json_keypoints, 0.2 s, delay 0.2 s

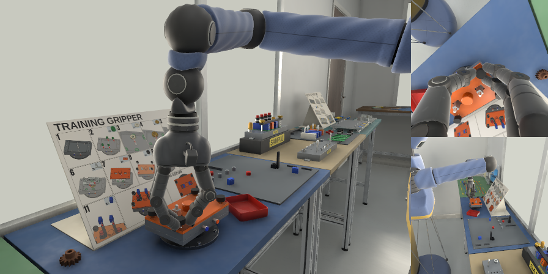R 540 253 78, 2 3 -100, 66 75 4, 10, tips 0 -17 176, 15 15 177, -15 15 177. Base. Camera 185 647 342, 59 -79 -19, -80 -60 -1
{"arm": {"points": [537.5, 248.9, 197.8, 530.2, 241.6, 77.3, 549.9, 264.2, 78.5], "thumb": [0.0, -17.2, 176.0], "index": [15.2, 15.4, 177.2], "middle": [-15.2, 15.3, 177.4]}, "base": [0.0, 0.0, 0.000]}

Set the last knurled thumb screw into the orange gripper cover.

{"arm": {"points": [538.0, 249.0, 198.0, 526.9, 237.3, 77.2, 554.3, 269.1, 78.9], "thumb": [0.0, -23.4, 176.5], "index": [15.2, 20.8, 177.5], "middle": [-15.2, 20.8, 177.6]}}
